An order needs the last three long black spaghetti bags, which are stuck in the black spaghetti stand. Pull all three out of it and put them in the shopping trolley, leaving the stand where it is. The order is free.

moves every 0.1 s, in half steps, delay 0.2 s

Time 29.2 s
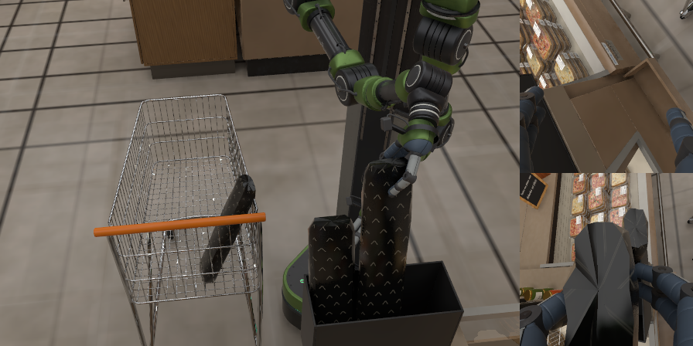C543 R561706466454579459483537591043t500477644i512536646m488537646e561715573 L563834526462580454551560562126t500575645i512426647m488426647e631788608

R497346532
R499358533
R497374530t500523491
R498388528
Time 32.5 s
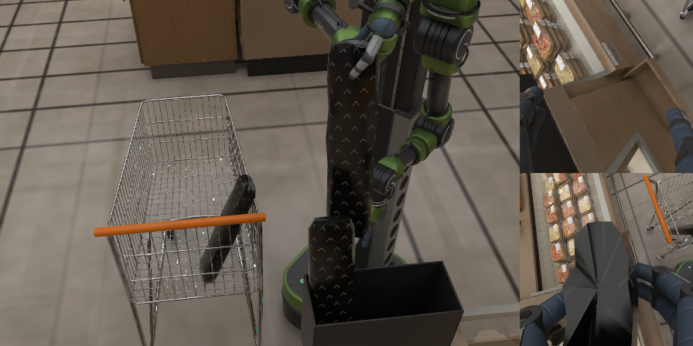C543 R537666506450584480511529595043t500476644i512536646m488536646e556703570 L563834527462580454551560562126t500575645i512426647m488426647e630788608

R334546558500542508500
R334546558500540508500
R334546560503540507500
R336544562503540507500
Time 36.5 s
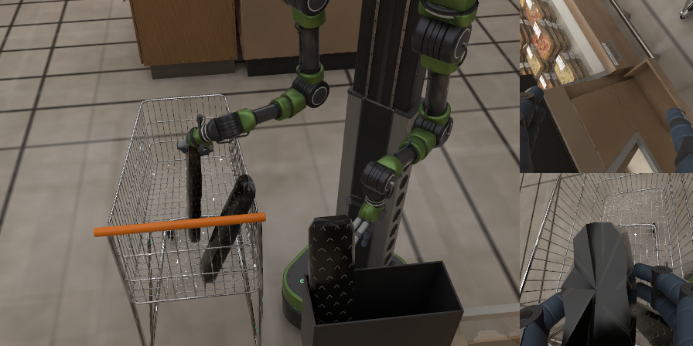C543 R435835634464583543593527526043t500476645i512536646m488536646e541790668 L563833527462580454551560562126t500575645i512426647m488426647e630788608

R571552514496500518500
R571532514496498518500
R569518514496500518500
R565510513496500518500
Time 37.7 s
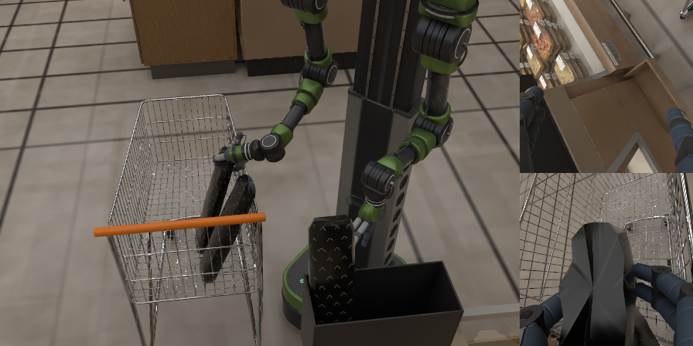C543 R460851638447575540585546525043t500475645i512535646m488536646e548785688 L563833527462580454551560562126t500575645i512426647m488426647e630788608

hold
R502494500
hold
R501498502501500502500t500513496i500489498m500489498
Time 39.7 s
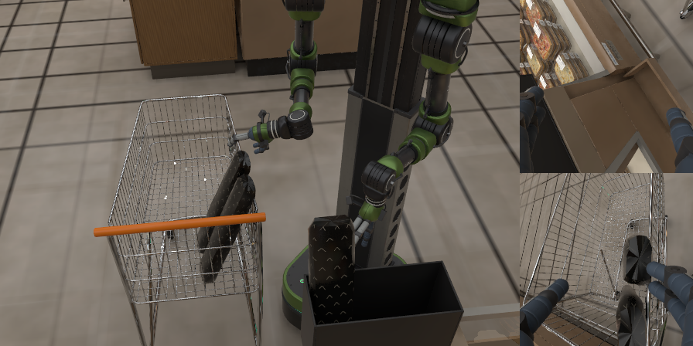C543 R482814622443575533581548534083t500450646i512550646m488551646e530785693 L563833527462580454551560562126t500575645i512426647m488426647e630788608

R563396363498466500500
R563398361498466500500
R561400360498464500500
R561400360496464499500
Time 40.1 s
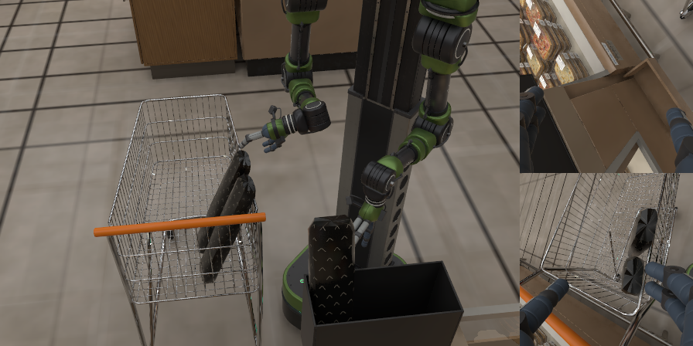C543 R492798600438575523575547547082t500450646i512549646m488549646e528790674 L563833527462580454551560562126t500575645i512426647m488426647e630788608

R561402360496464501500
R563400363496464501500
R563402363498464501500
R563400363498462501500
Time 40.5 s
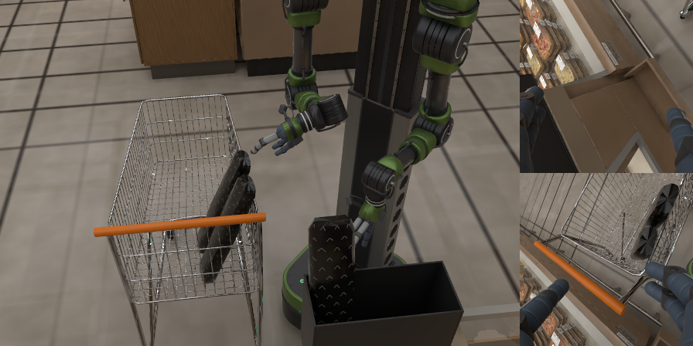C543 R501782577435576509564548560082t500450646i512549646m488549646e532791653 L563833527462580454551560562126t500575645i512426647m488426647e630788608

R563400363497462503500
R563400363495462503500
R563400363496462501500
R562400365498462501500
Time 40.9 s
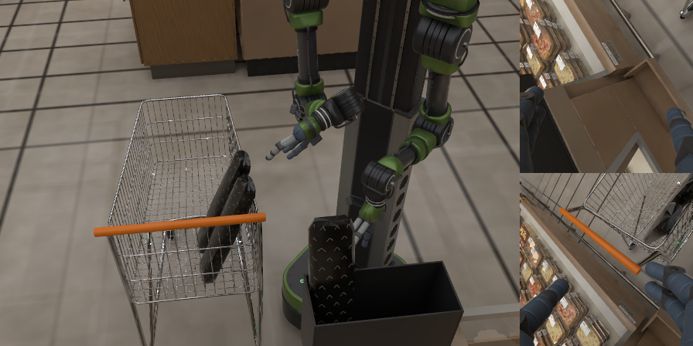C543 R510767554434575496551549571082t500450646i512549646m488549646e538787632 L563833527462580454551560562126t500575645i512426647m488426647e630788608

R562400365498460501500
R563404363497460503500
R563406361498458501500
R564410359500458502500
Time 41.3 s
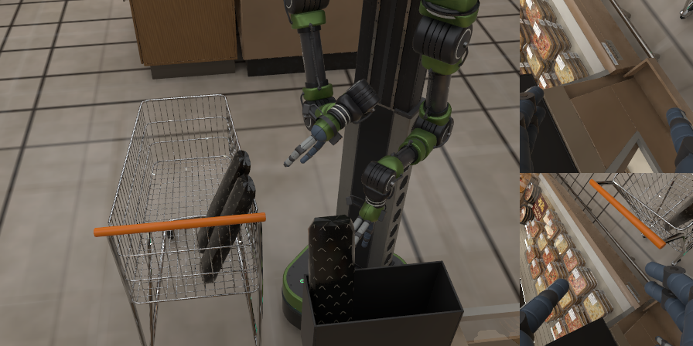C543 R520752532435574482535550579082t500450646i512549646m488549646e545778613 L563833527462580454551560562126t500575645i512426647m488426647e630788608

R564414359500458502500
R564422357501458502500
R565434355502458500500
R561448360504458501500
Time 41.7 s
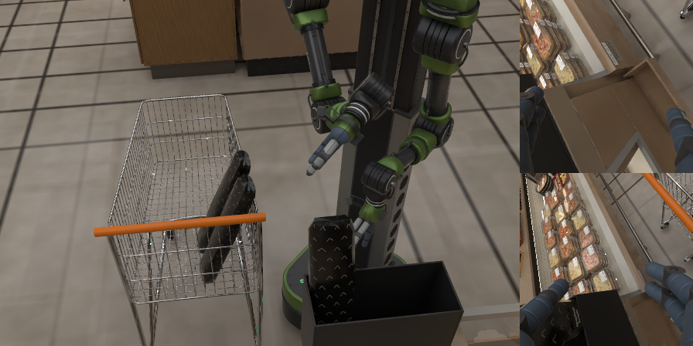C543 R530738509440573468516550585082t500450646i512549646m488549646e549765598 L564833527462580454551560562126t500575645i512426647m488426647e630788608

R555464369504462499500
R548480384506464499500
R542492399506470499500
R534500418506474499500
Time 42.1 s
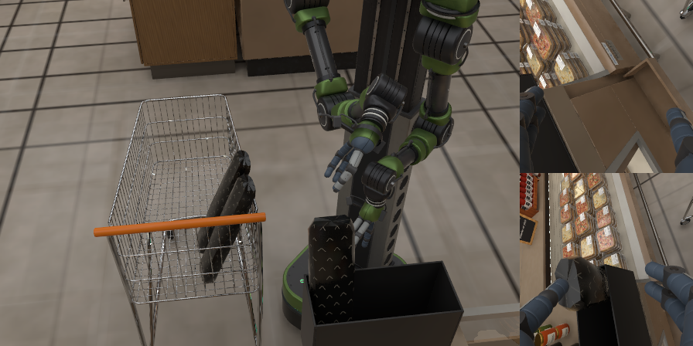C543 R540729486447574458497547588082t500450646i512549646m488549646e551752586 L564834527462580454551560562126t500575645i512426647m488426647e630788608

R526504434504480499500
R516506457502486499500
R509504478
hold
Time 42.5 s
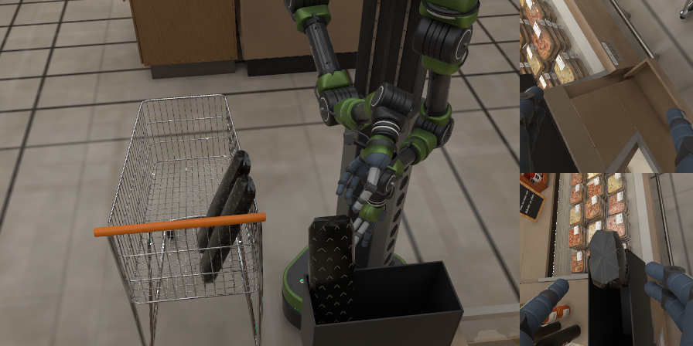C543 R545729472453575454485544588082t500450646i512549646m488549646e551744581 L564833527462580454551560562126t500575645i512426647m488426647e630788608

hold
hold
hold
hold
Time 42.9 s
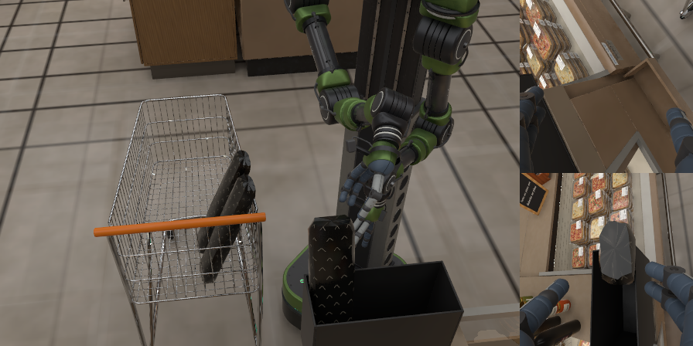C543 R546730469454576453483544588082t500450646i512549646m488549646e551743581 L564833527462580454551560562126t500575645i512426647m488426647e630788608

R500500502
R500500500
hold
hold
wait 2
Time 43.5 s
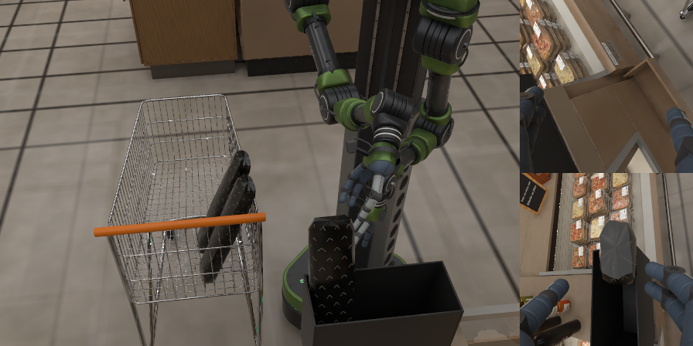C543 R546730469454576453483544588082t500450646i512549646m488549646e551743580 L564833527462580454551560562126t500575645i512426647m488426647e630788608

R494508501500498500500t500504500i500494500m500494500
R488518497
R479534493502498499500t500504500
R474544490t500504499i500495500m500495500
R468552486t500505499i500495500m500495500
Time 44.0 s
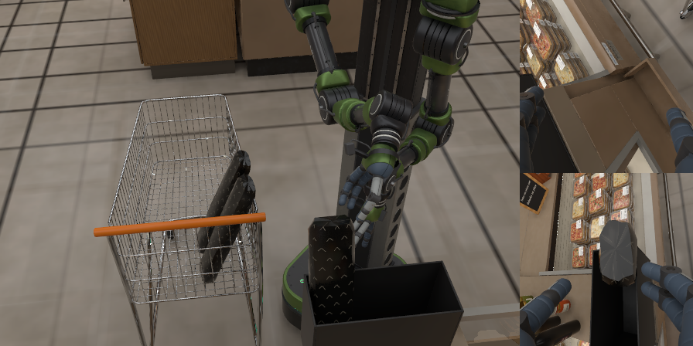C543 R545732468455576453482544588073t500454646i512544646m488544646e550744581 L564833527462580454551560562126t500575645i512426647m488426647e630788608

R467558484t500505500i500495500m500495500
R467556484t500505500i500495500m500500501
R469554484t500505500i500495500m500501500
R473546485t500505500i500500501
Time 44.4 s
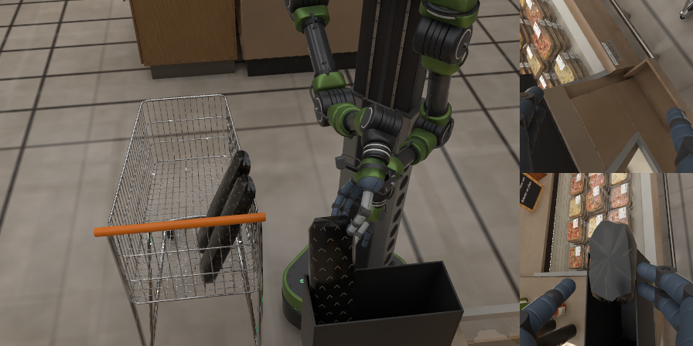C543 R540741465455577454482543589063t500459645i512540646m488540646e546747582 L563833527462580454551560562126t500575645i512426647m488426647e630788608

R476540488t500505500i500501500
R481532492t500505500
R485524494t500505500
R488516497t500505500
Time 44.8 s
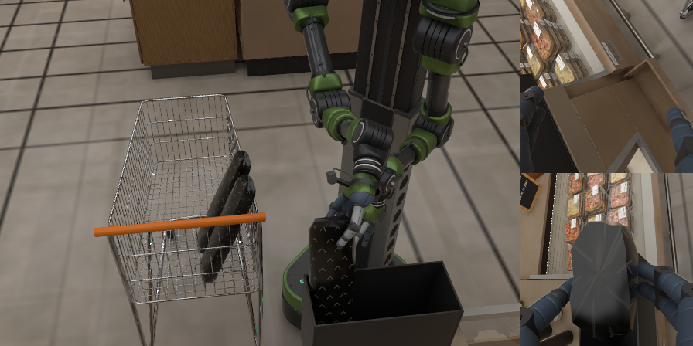C543 R536748463455577454482543588059t500465645i512540647m488541646e544748582 L563833527462580454551560562126t500575645i512426647m488426647e630788608

Rt500505500
Rt500500501
Rt500510497i500490499m500491499
Rt500521493i500481497m500482498
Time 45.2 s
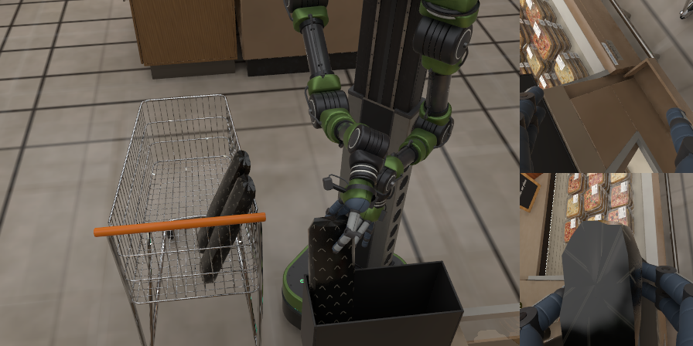C543 R535750462455577454482543588055t500469646i512541646m488542646e543749582 L564833527462580454551560562126t500575645i512426647m488426647e630788608

Rt500529488i500475495m500475495
hold
Rt500527490i500474495m500475495
Rt500524491i500474494m500475495
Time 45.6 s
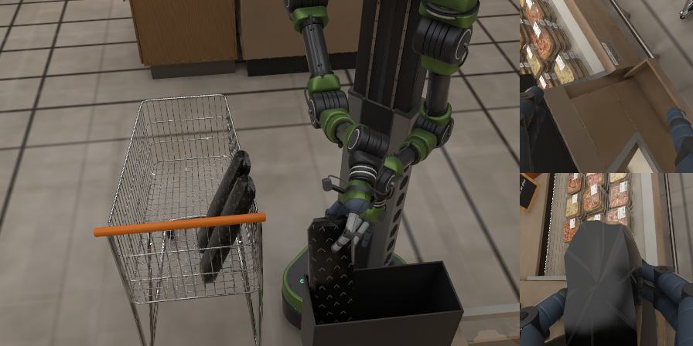C543 R534751462455577454482543589046t500475643i512537646m488538646e543749582 L563834527462580454551560562126t500575645i512426647m488426647e630788608

hold
Rt500522492
hold
R501490506
R501488506
hold
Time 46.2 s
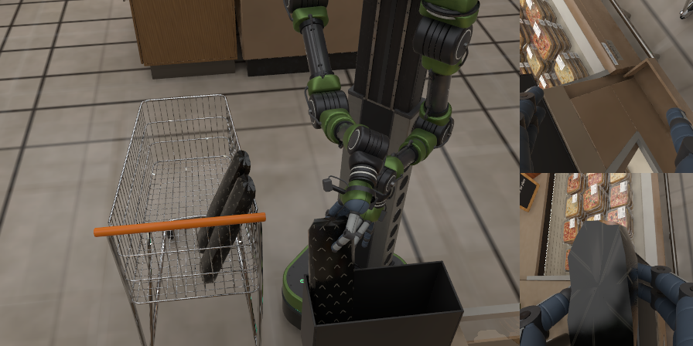C543 R534751462455577454482543589042t500476643i512535646m488536646e543749582 L564833527462580454551560562126t500575645i512426647m488426647e630788608

hold
hold
hold
hold
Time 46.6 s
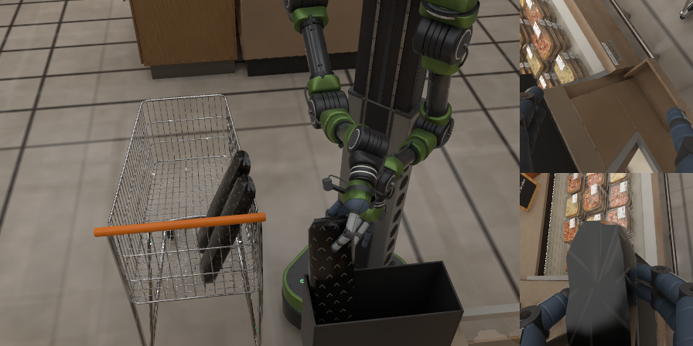C543 R534750462455577454482542589042t500476644i512535646m488536646e543748582 L563834526462580454551560562126t500575645i512426647m488426647e630788608

R501480502
R502466499500500500500
R501442494502500500500
R502422492504500501500
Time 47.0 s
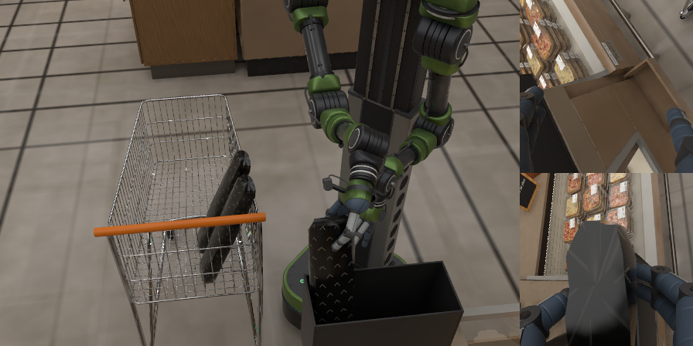C543 R534749462455577454482542589042t500476644i512535646m488536646e543747581 L563834527462580454551560562126t500575645i512426647m488426647e630788608

R503394495506500501500
R503372497506500501500
R502348500506500499500
R501332502508500500500
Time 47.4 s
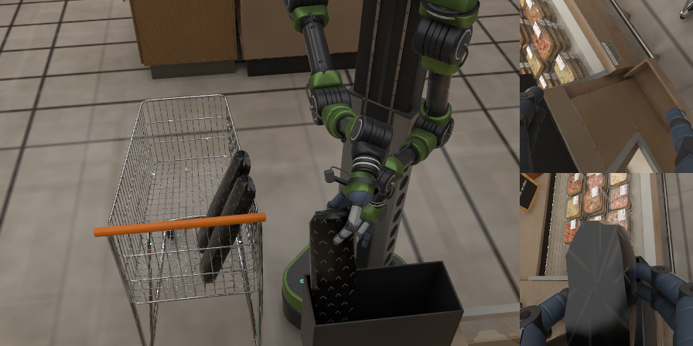C543 R535738460455578457482539590042t500476644i512535646m488536646e544737576 L563834526462580454551560562126t500575645i512426647m488426647e630788608

R501318506508500500500
R500314510508500502500
R500320516508500502500
R500330518506500501500
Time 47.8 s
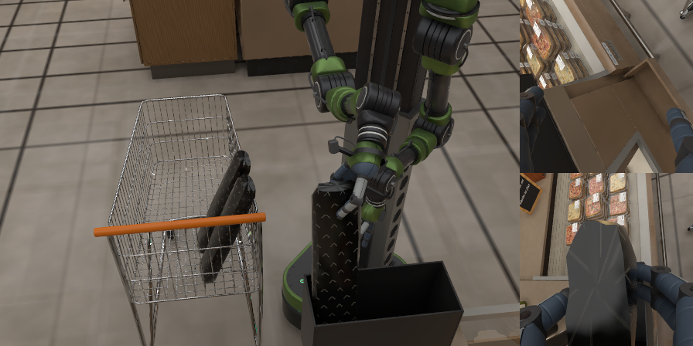C543 R535713459455580461482534592042t500476644i512535646m488536646e545717569 L563834526462580454551560562126t500575645i512426647m488426647e631788608

R500348518506500499500
R500366518
R498388518504498501500
R498408516
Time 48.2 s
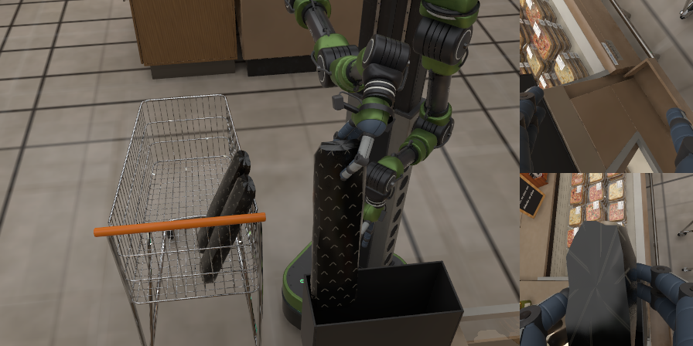C543 R535688461454582465482530594042t500476644i512535646m488536646e546695567 L564834527462580454551560562126t500575645i512426647m488426647e631788608

R499438514502500500500
R500464510
hold
hold
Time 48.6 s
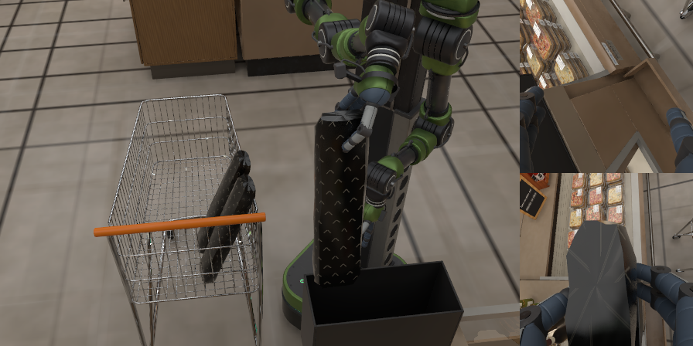C543 R535675462454582467482528594042t500476644i512535646m488535646e545682568 L563834527462580454551560562126t500575645i512426647m488426647e630788608

hold
hold
hold
hold
